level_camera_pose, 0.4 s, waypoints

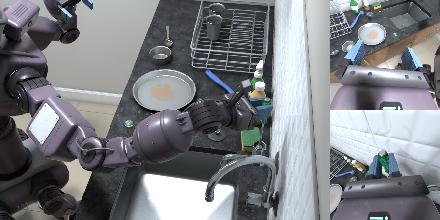R 234 801 829, 90 22 37, 38 -1 -92, 21. L -358 894 1488, 70 37 -61, -69 11 -71, 94. Camera 1210, -2 69 72, 100 3 0
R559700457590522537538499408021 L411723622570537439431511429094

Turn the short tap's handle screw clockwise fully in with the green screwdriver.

R559703457596523513514500401001 L411724622570537439431511429094
